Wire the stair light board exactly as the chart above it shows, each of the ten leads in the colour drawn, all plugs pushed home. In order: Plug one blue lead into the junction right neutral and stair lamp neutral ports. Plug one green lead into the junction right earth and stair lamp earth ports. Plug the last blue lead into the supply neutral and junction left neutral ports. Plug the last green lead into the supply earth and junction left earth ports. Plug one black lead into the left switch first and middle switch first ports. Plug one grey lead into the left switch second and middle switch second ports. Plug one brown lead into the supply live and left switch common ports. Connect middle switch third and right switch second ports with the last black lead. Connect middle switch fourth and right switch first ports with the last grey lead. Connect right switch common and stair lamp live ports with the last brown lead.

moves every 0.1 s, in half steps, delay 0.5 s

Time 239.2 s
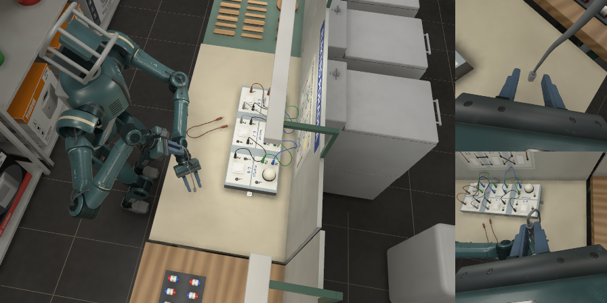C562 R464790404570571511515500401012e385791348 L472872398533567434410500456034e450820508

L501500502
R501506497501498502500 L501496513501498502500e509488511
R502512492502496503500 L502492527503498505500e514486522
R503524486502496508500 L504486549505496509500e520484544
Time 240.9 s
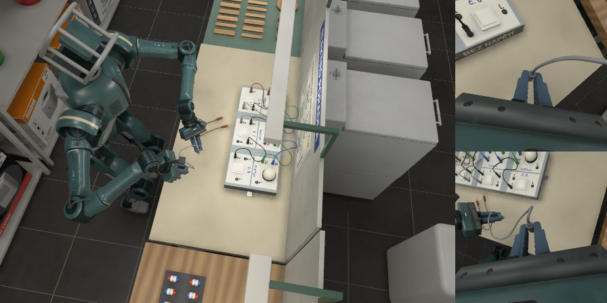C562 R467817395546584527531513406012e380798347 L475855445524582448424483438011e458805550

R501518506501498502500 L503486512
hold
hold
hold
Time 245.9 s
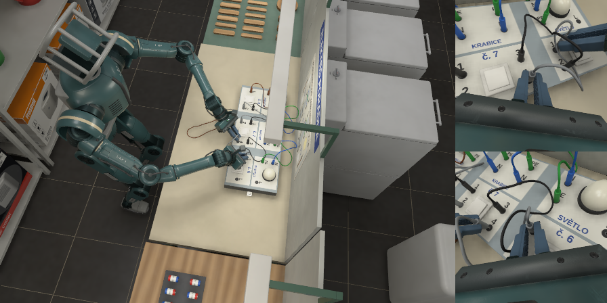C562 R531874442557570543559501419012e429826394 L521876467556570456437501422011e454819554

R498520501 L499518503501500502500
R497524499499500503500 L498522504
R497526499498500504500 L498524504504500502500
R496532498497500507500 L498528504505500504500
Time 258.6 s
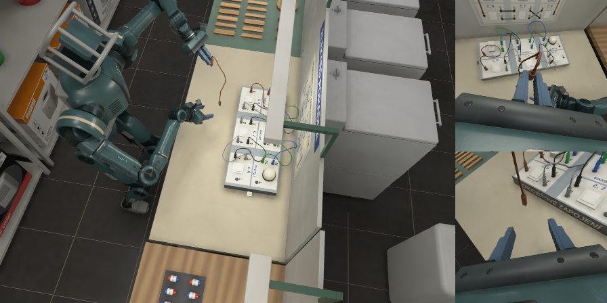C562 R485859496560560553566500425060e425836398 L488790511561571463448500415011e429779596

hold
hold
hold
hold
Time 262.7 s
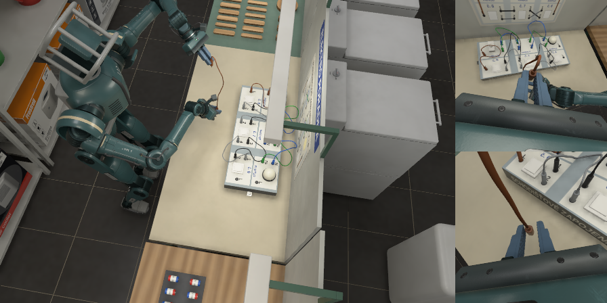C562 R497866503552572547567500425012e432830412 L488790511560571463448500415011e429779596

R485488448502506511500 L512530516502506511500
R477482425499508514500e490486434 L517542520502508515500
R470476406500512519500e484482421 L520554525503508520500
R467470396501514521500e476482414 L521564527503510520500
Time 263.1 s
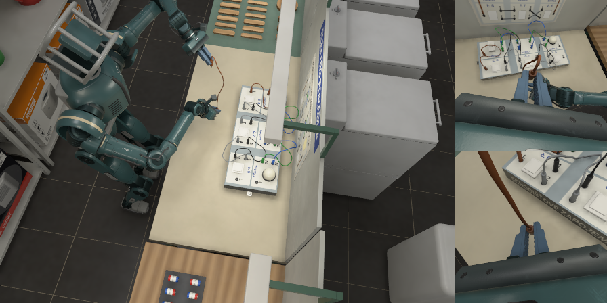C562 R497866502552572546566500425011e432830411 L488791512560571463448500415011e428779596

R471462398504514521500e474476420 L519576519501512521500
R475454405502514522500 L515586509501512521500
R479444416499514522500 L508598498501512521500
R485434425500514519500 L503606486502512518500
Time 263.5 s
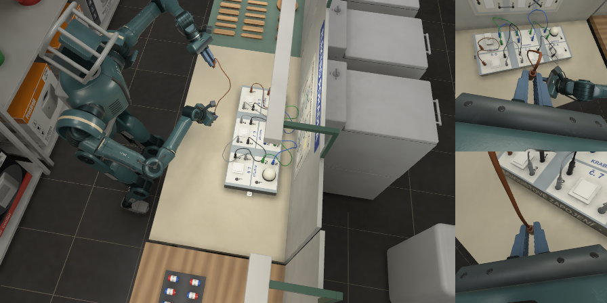C562 R491862485546577543560509420011e429828398 L492801517548579461443494418011e428783597

R490436438499514517500 L500600481500510516500e518518487
R493444450498512513500 L497586480498508513500
R495458465499508510500 L499562487501506509500
R496472479500506507500 L498542492501504506500
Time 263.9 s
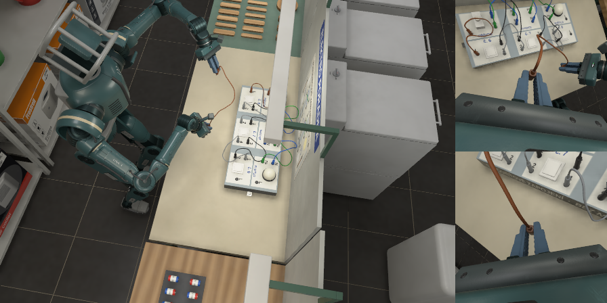C562 R486853467539583540550517415011e424822383 L494818518533584458438486423011e429788597

R498486489 L500518496
hold
L500500500
hold
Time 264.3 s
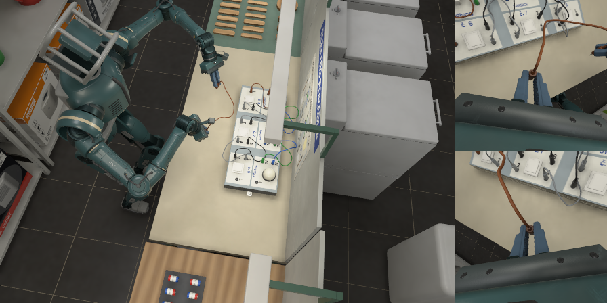C562 R484840455534587537540522411011e423815377 L494838514521587456434479427011e433792595

hold
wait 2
B504498500
B515494501
B530488501
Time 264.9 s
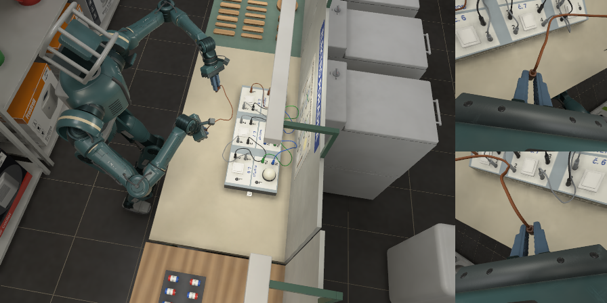C562 R484839455534587536539522411011e423814377 L494839514520588456434479428011e433793594

R505504497 B541483502
B545481502
B540484502
B528489501
hold
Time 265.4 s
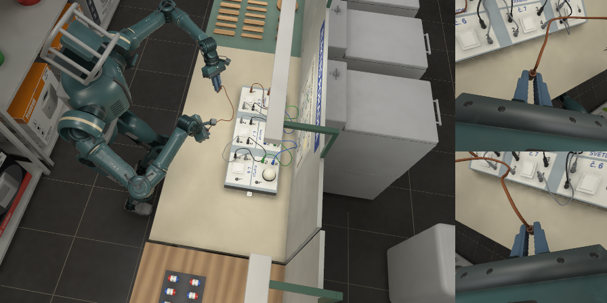C562 R491839450534587536540521411011e429814373 L501839510521587456435479427011e439793591

hold
hold
hold
hold
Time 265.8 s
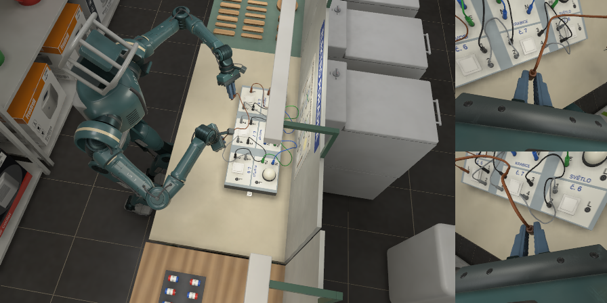C562 R507839442533587537540522411011e445814364 L516839501520588456435479427011e454793582

hold
hold
hold
L500500500
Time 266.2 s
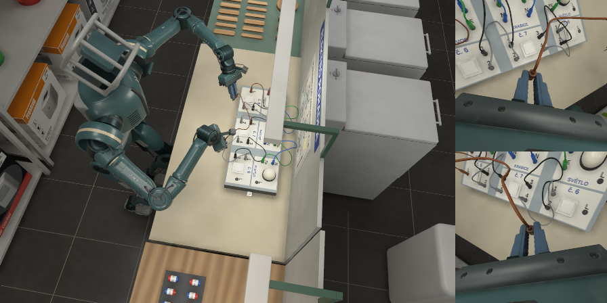C562 R505839443533587536540522411011e445814364 L515839502521588456435479427011e453793582

hold
R502500499 L499500498
R506500491500498500500 L499502487497498499500
R515502482497494499500 L497502469496496500500
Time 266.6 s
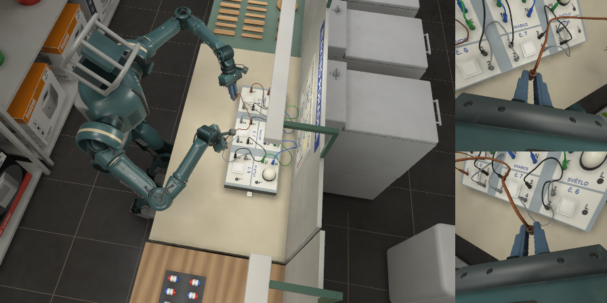C562 R505839442533587536540522411011e445814364 L515839502521588456435479427011e454793582

R529502466494490499500 L493504446494492499500
R540504454493486500500 L490506422492490498500
R551504441493484500500 L486510401487486498500
R559504431489480497500 L485510387487484498500
R561504427489478497500 L483510381486484497500e552504435
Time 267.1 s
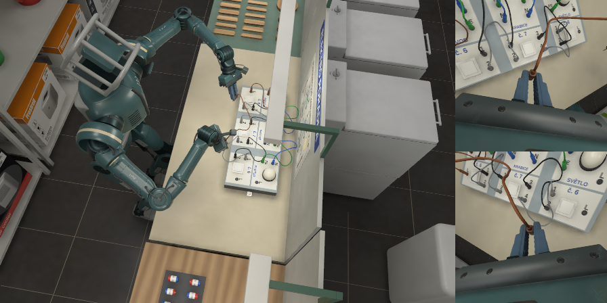C562 R506839441533587536541522411011e445814364 L515839500521587455436478427011e455793581

R562506429489478497500 L483512381486484497500e552504428
R560506430490480495500 L485512383486484497500
R558508434490480492500 L486514385488484496500
R551518441492480491500 L490520389490486492500
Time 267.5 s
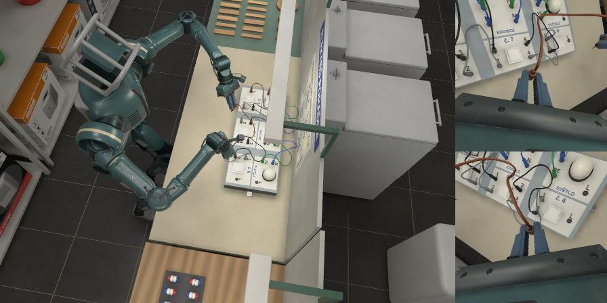C562 R516840431529589535551517416011e445812363 L512841482526584452442474423011e463794572

R542526453495482489500 L496530397495490489500
R531538467499486487500 L503540409498492485500e524530408
R523546481502488485500 L508548418501494483500e516530411
R515552491507490481500 L512554427507496481500
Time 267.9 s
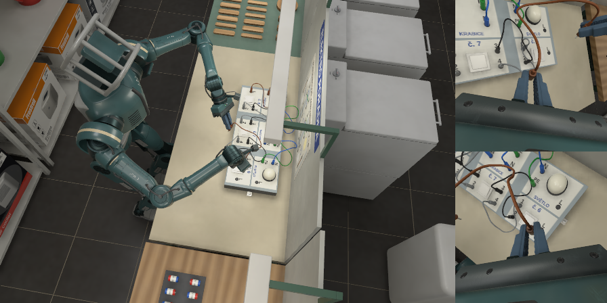C562 R529841415526591533564509424011e448808366 L509844456535578448451468419011e474797555

R511556495512492481500 L512558436512496481500
R509560499517494482500 L512560450515498482500
R509558504520496483500 L514560466519498481500
R510550508521498485500 L518554480521498485500
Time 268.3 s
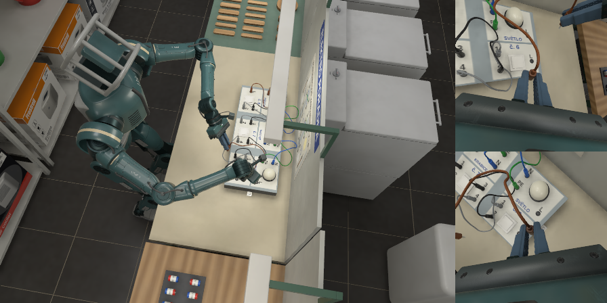C562 R537848406529589535574502433011e449811368 L509851434546573449454471416011e479803535

R512540512519500489500 L518542487519498489500
R512528516514500492500 L518528491512500493500
R513518518507500496500 L516520492507500496500e496498479
R511510514 L515510493
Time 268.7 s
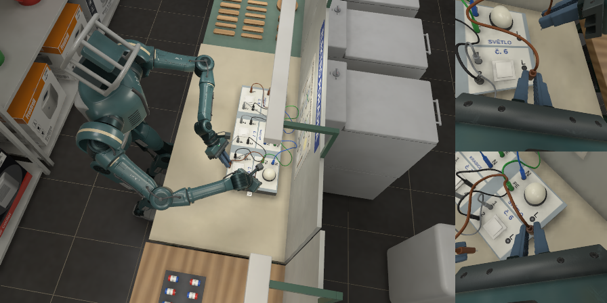C562 R540860405538581545578498437011e444821366 L511863421557570456452485414011e479810517

R506504510 L511504495
hold
hold
R500500500
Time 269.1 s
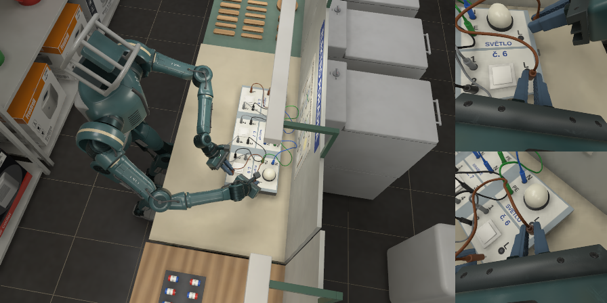C562 R542868408544571555578500437011e443827369 L515871418562570465452499412011e478812509

hold
R501500502 L502500499
R502502503502500499500 L503502498502500499500
R504506507 L507504496
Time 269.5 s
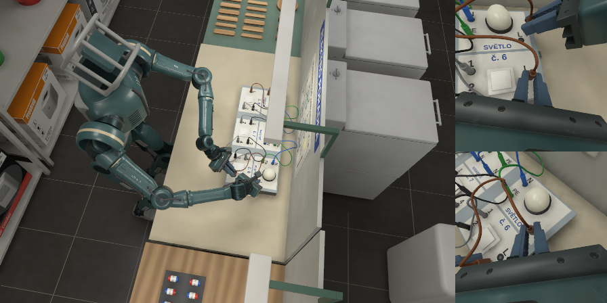C562 R543869410544571555578500437011e444827370 L517872417563570465452500412011e477812508

R505508509501500502500 L508506498503500501500
R505506509 L508508498
R506506506 L510506496
R506508506 L508506498501500502500
R503508505 L505506497
R501508502 L502508499
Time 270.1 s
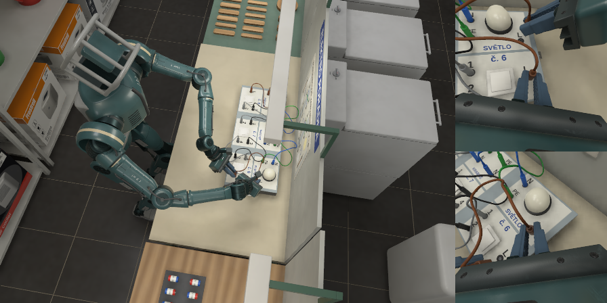C562 R544870411544570555578500437011e445827372 L518873417563570466452501412011e477812507

R499510498 L500508500
R500508500 L501506502
R500508500 L501506502
R500508500 L500508500
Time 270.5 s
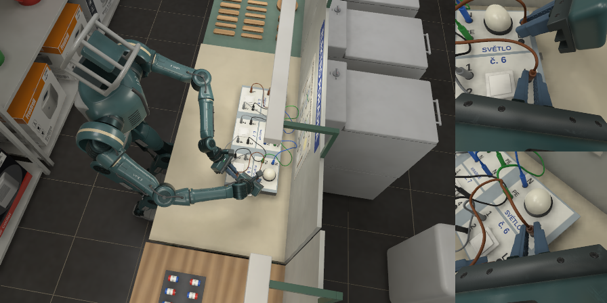C562 R545872413544571555578501437011e446827374 L520874416562571467452501412011e477813506

R500510500503500501500 L500508500
R500510500 L500508500
hold
R500500500 L500500500
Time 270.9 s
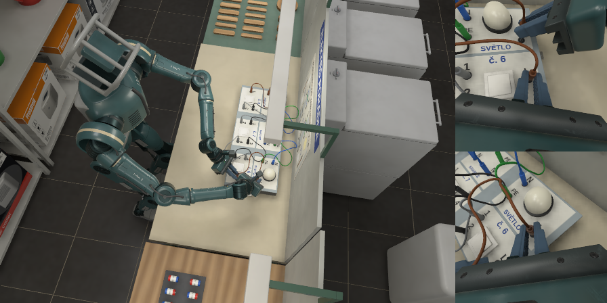C562 R545873412544571555578501437011e446828375 L520876416562571467452501412011e476814506

hold
hold
hold
hold
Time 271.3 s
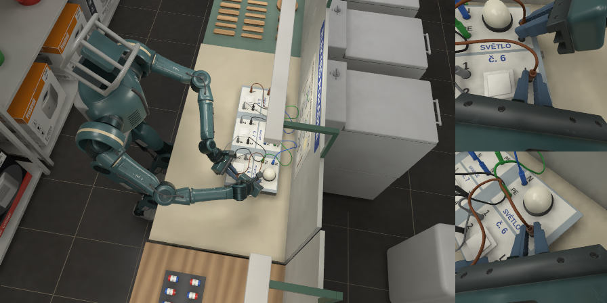C562 R545875412544570556578502437011e446828375 L520877416562571467452501412011e476814505

hold
hold
R498514501498500501500 L500506500502500499500
R497526502 L500514500
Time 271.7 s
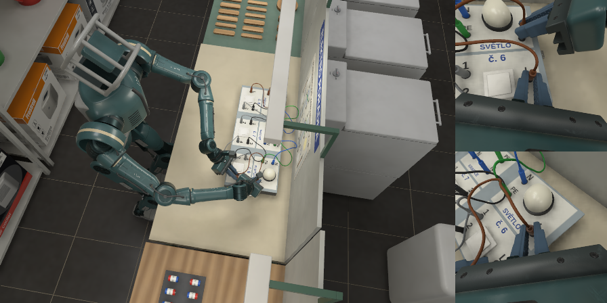C562 R545874412543570556578502437011e446828375 L520877416562571467452501412011e476814505

R496532500 L499520503501500502500
R497528499498500504500 L499522503
R496530500 L499524503502500503500
R494534499497500507500 L500528504503500505500
